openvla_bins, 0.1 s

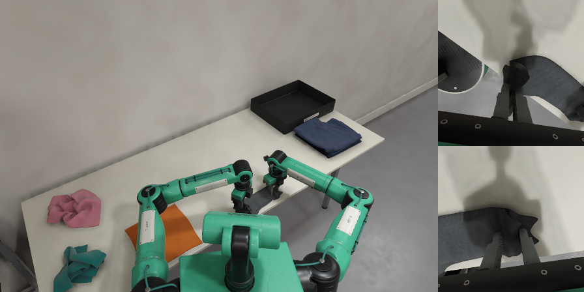R 271 221 1523, 4 76 65, 84 -38 40, 27. L 99 258 1356, 3 76 65, 47 -58 66, 7. Base. Camera 2039, -3 -76 -65

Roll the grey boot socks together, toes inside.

128 124 125 127 128 128 71 128 128 128 128 128 128 14 128 128 128
